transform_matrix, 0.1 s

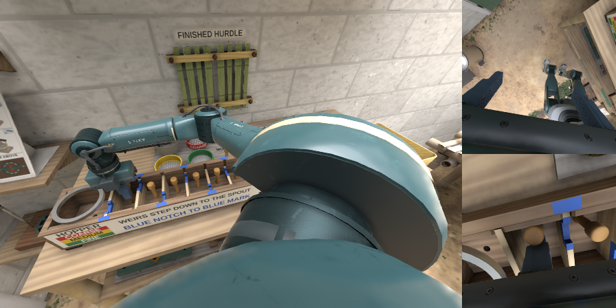R 524 -169 80, -3 0 -100, -67 -74 2, 0. L 347 316 466, 0 0 -100, 0 -100 0, 110. Base. Head -59 42. Camera 72 -72 542, 38 -64 -67, -86 -51 0
right matrix: 0.738 -0.674 -0.033 0.524 -0.675 -0.738 -0.002 -0.169 -0.023 0.023 -0.999 0.080; gripper: 0.000
left matrix: 1.000 0.002 0.004 0.347 0.002 -1.000 0.002 0.316 0.004 -0.002 -1.000 0.466; gripper: 0.110
base: 0.000 0.000 0.000
head: -1.031 0.733

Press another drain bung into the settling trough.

right matrix: 0.737 -0.675 -0.040 0.524 -0.675 -0.738 0.002 -0.170 -0.031 0.025 -0.999 0.083
left matrix: 1.000 0.002 0.004 0.347 0.002 -1.000 0.003 0.316 0.004 -0.003 -1.000 0.466
